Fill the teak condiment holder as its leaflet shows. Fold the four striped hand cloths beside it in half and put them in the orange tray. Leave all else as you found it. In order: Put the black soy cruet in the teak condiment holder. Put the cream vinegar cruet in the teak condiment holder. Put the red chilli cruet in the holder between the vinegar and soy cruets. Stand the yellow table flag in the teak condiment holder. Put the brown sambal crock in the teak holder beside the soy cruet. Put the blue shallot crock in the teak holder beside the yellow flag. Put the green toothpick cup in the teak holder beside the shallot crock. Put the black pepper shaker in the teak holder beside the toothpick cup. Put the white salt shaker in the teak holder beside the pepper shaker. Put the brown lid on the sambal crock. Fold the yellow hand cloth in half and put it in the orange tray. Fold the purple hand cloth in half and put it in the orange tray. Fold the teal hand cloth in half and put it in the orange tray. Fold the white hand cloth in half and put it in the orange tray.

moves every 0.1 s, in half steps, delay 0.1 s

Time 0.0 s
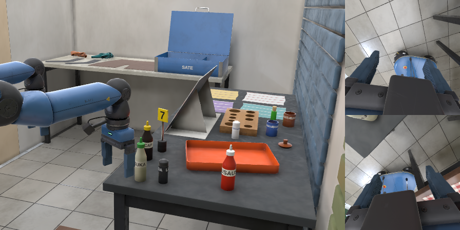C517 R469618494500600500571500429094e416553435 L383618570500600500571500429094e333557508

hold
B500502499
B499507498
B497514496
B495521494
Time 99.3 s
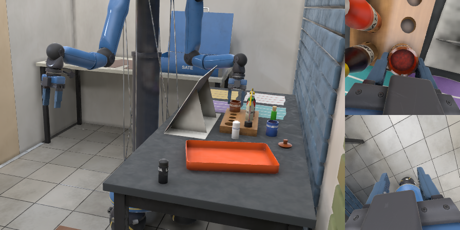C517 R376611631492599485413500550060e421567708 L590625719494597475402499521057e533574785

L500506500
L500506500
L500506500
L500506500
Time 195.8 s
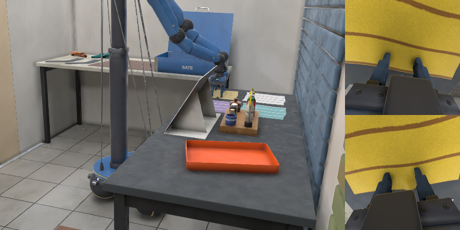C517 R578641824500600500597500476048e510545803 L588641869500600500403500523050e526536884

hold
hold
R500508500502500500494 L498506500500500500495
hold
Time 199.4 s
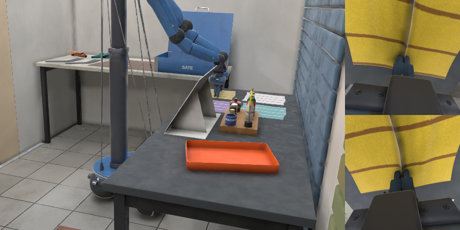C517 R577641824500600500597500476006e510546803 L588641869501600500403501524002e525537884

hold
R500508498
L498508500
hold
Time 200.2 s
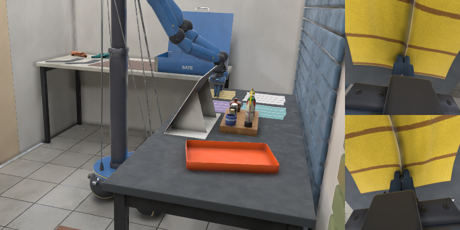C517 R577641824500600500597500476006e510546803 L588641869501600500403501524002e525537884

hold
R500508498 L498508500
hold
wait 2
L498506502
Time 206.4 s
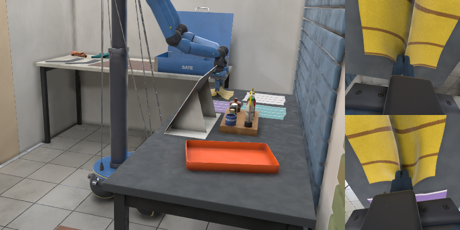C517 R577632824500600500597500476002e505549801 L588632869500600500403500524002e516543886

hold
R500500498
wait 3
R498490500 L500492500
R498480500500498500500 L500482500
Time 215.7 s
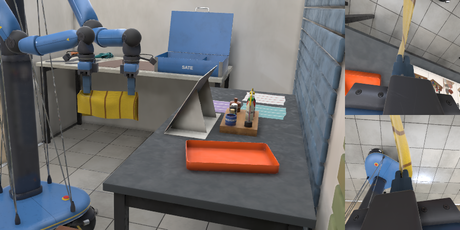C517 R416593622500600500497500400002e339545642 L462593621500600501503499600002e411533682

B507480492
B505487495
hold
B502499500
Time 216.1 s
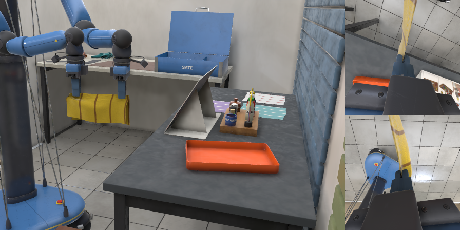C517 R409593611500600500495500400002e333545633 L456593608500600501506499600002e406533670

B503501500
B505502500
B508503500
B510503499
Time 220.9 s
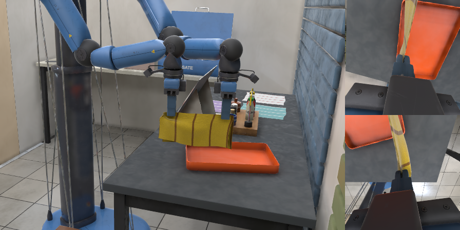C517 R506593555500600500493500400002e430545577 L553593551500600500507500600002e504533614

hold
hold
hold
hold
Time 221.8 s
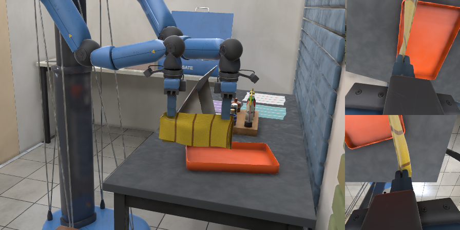C517 R507593555500600500493500400002e431545577 L553593551500600500507500600002e504533614

B520514504
B524517505
B527519506
B527519506
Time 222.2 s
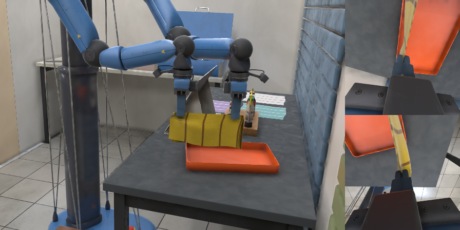C517 R517592554500600500495500400002e441545575 L563592551500600500506500600002e514533613

B526519506
B523516505
B519513504
B514509503
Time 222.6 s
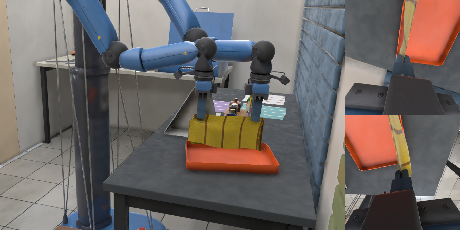C517 R534593553500600500496500400002e457544573 L580593551499600500504500600002e528533612

B508505502
hold
hold
hold
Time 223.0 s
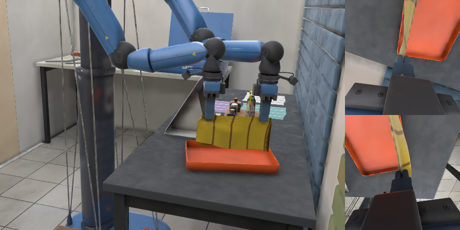C517 R539593552500600500497500400002e462545572 L585593550499600500503500600002e533533611

hold
hold
hold
hold
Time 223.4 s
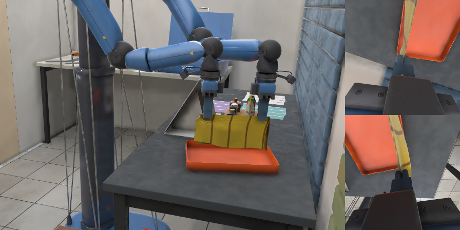C517 R538593552500600500497500400002e461545572 L584592551500600500503500600002e533533611

hold
hold
hold
R499510501 L497510503
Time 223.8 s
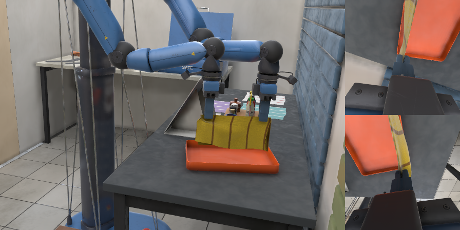C517 R538593552500600500497500400002e462545572 L585593550499600500503500600002e533533611

R500526503 L499526504
R499540504 L500540506
R499548504 L499548507500498500500
R497550506500498500500 L497550509
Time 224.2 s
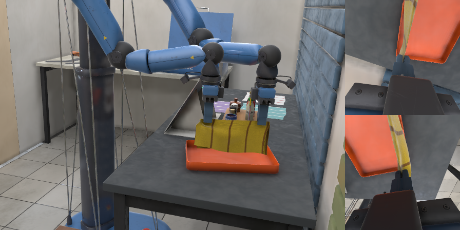C517 R538598553500600500497500400002e461545572 L584598551500600500503500600002e533533612

R497548506 L497548509499498499500
R497542509500498497500 L497542511499498499500
R497534511 L497534514
R497528514500498500500 L500526517500498500500
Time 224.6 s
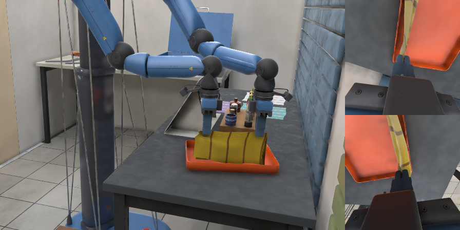C517 R538609554500600500498500400002e460545573 L584609553500600500502500600002e533534613

R500520517 L500522520
R500514520 L500516520
R500512523 L500512520
R500512523 L500510523
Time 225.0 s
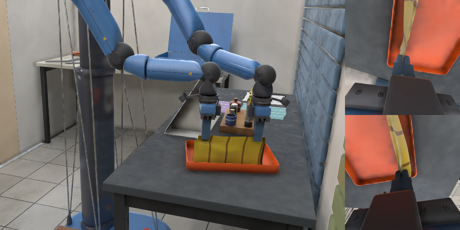C517 R538614558500600500499500400002e460546574 L584614557500600500501500600002e532536615

R499510521 L500510523
R499508516 L499508516
R499506510 L499506510
hold
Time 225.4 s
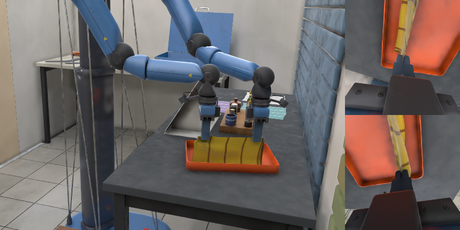C517 R538616562500600500499500400002e460546576 L584616562500600500501500600002e531539618

hold
hold
hold
hold
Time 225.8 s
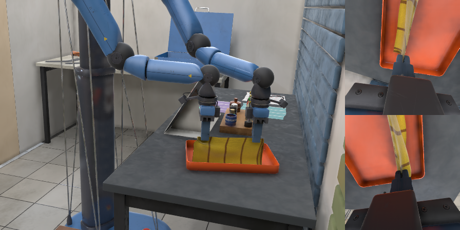C517 R538617562500600500499500400002e460546576 L584617562500600500501500600002e531539619

R500498503
hold
R500498500
hold
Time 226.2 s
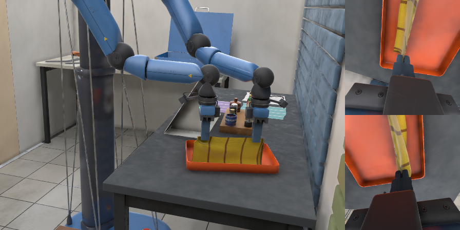C517 R538617563500600500499500400002e460546576 L584617562500600500501500600002e531539619

hold
hold
R500504506 L500502506
R500508511 L500506511
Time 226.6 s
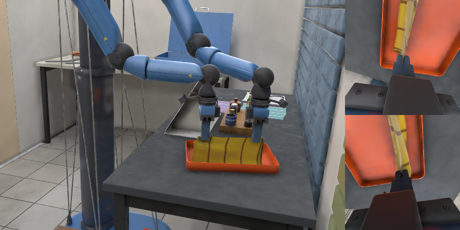C517 R538617563500600500499500400002e460546576 L584617562500600500501500600002e531539619

R499510518 L502510518
R499512521 L500512523
R500514523 L499514524
R500512523 L500514523
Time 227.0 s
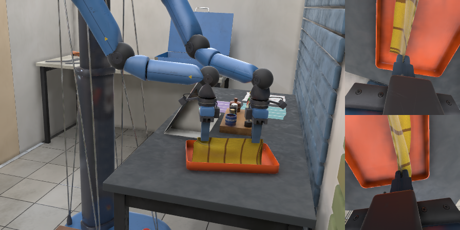C517 R538619566500600500499500400002e460546577 L584619566500600500501500600002e530541621

R500512523 L502514521
R499514521 L500514523
R500514523 L502514524
R500514523 L500514523
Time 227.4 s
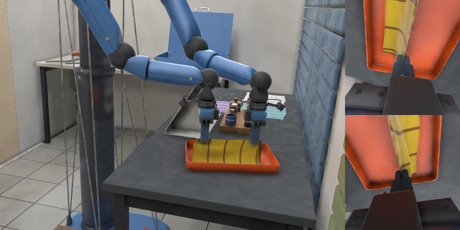C517 R538622571500600500499500400002e460546579 L584622571500600500501500600002e529543624

R499514521 L500514523
R500516520 L502516521
R500518520 L500516520
R500516520 L500516520
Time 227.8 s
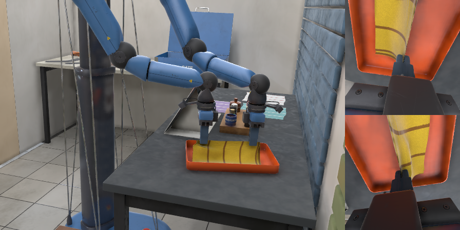C517 R538626576500600500499500400002e461546581 L584626576500600500501500600002e528544627

R499516518 L500518520
R499518518 L500518517
R499518518 L500518517
R499518518 L500518520
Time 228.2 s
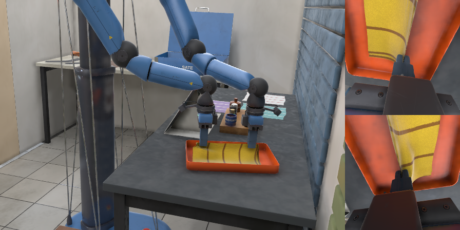C517 R538630580500600500499500400002e462545582 L584630580500600500501500600002e527546629

R500518520 L500518520
R500518520 L500518520
R499518518 L500518520
R499516518 L500516517
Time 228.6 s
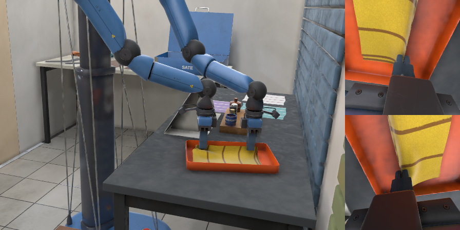C517 R538634584500600500499500400002e465543584 L584634584500600500501500600002e527546631

R500512514 L502512513
R500508508 L500508508
hold
hold
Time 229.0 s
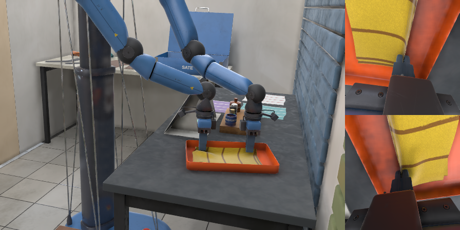C517 R538637587500600500499500400002e467542585 L585637587500600500501500600002e527547632

hold
R497500503500500500512 L500500503501500499512
R496502504500500500520 L499500504501500499520
R497500506 L500500506
R500498508499502501526 L500498508500500500522
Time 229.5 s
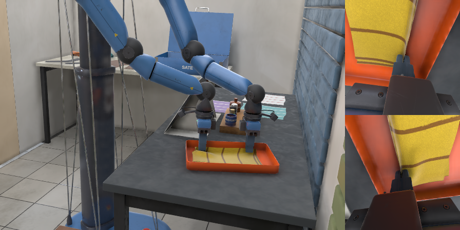C517 R538637588500600500499500400002e466542585 L584637588500600501501499600006e526547633

R502496510 L499496510
R500494508500500500500 L499496510
R499492507 L500494508
R500490508 L499490507
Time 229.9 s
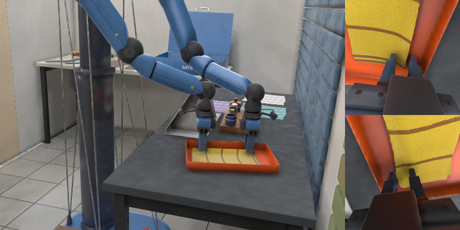C517 R538637590500600500499500400028e466542586 L585636589500600500501500600028e525548634

R500488506 L499486504
R500486503 L499486504
L500492503
hold
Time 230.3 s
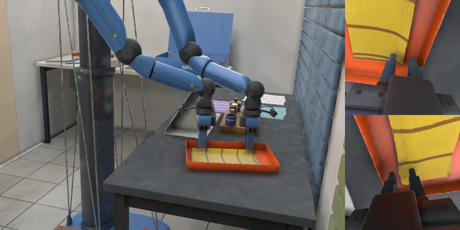C517 R538634591500600500499500400028e465543587 L584634591500600500501500600028e524549636

hold
R500498500
hold
hold
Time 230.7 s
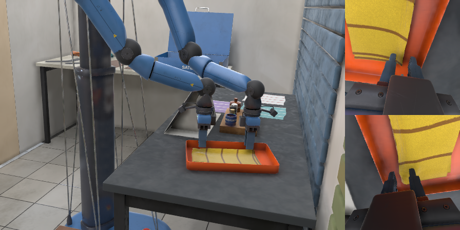C517 R538634591500600500499500400028e465543587 L585634591500600501501499600028e524549636

R499490499 L499488499
R500478497501498499500 L500474497497502500500
R500464494 L500464494
R499454493500500500503 L499456493500500500503
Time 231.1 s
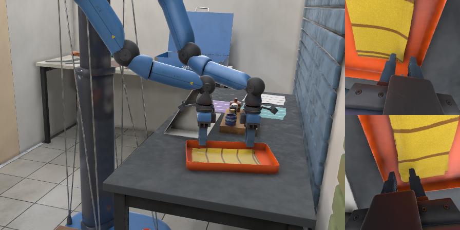C517 R538630590500600500500500400028e463544586 L585630590500600499501501600028e523550637

R497448492 L496448490
R496442490500502500508 L494442489500502500508
R493436487500504500500 L493436485
R489430486500504500506 L491430480501504501506
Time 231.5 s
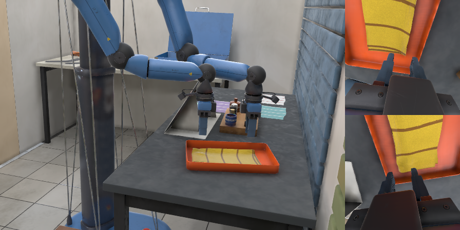C517 R537618588501600500499500400036e458547585 L584618588501600499502501600036e521551637

R487428485 L488426478501504501500
R487428485499504501506 L487426479500504500506
R487428485 L488426480
R489430486501504501500 L490430482499502501500
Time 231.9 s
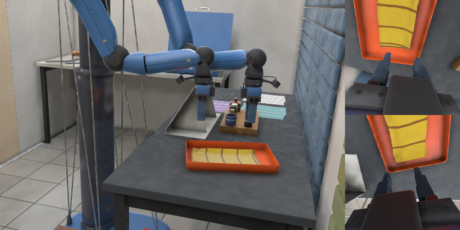C517 R534602585501600500496500400048e455549584 L581601583501600500505500600048e520550636

R491448492 L491448486499504501500
R494468494 L494468492
R497486497 L497486494
L500496497501500501503
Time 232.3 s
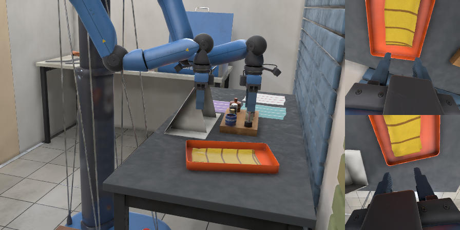C517 R533592583500600501494501400048e454549583 L580591580500600499507501600048e521549633

R500500500
hold
hold
L499500501500500500503
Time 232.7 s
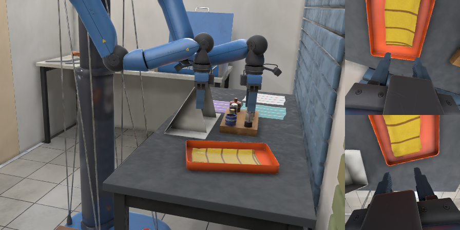C517 R533592583500600501494501400048e454549583 L580591580500600500507500600050e522549633

hold
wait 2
B498499500
B492496499
B483492498
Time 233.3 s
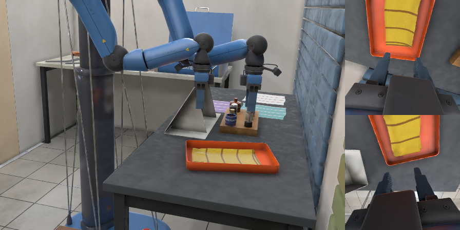C517 R533592583500600501494501400048e454549583 L579591580500600500507500600051e521549633

B474488497
B466484496
B458481495
B452478495
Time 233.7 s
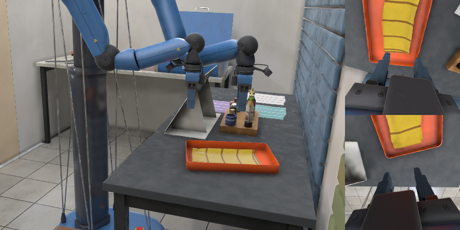C517 R522592586500600501493501400048e443549587 L569592583499600500508500600051e511549636

B448476494
B445474494
B443473493
L500498500 B441473493
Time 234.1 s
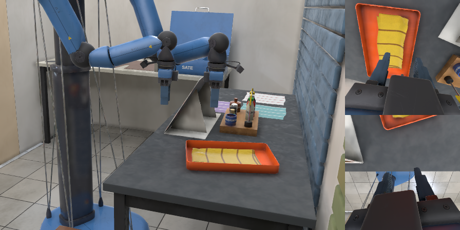C517 R497592594500600501492501400048e418549596 L543591590500600500509500600051e487549644

B442473493
B443474494
B447475494
R503500500 B451478494
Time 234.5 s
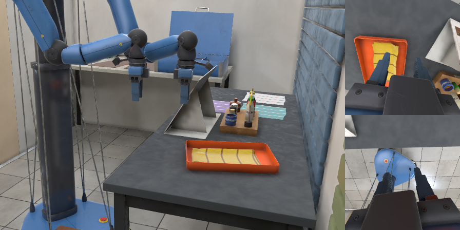C517 R468591603500600501490501401048e391549607 L515591598500600500512500599051e460549653

L504502498500500500500 B457480495
B464483496
B472486497
B479490498
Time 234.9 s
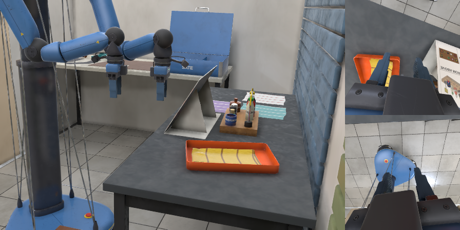C517 R447591611500600500488500401048e370549616 L494591605500600500513500599051e440549661

L504504498 B488495499
B496499499
B499502499
B497504499
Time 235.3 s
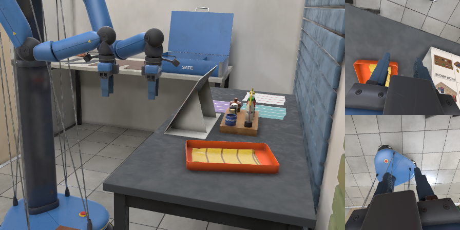C517 R441591613501600500488500401048e363549618 L487591607500600500514500599051e434549663

B494507499
B491510499
B489513499
B487515498
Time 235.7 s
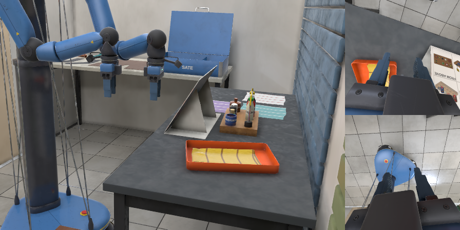C517 R443592615500600501487501401048e364549622 L489592609500600500514500599051e435549667

B485518498
B484521498
B483523497
B481525496
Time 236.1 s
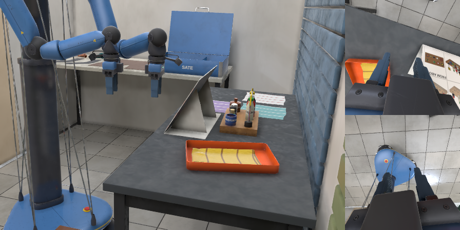C517 R444591625500600501487501401048e366549632 L490591619500600500514500599051e437549676

B478527496
B477529497
B475531496
B474533496
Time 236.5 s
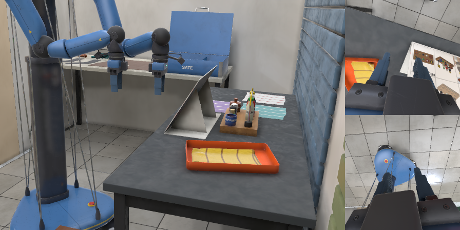C517 R446592639500600501486501401048e368549647 L493591632500600500516500599051e440549690

B473535496
B472536496
B471537495
B470538495
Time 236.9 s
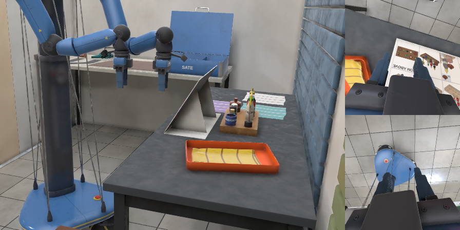C517 R450592657500600501484501401048e372549666 L496591650500600500517500599051e444549708

B470539495
B469540495
B468540495
B468541495
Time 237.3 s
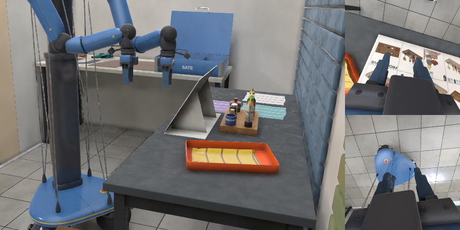C517 R454591677500600501483501402048e376549687 L500591669500600500518500598051e449549728

B468541495
B468541494
B468540495
B469540495
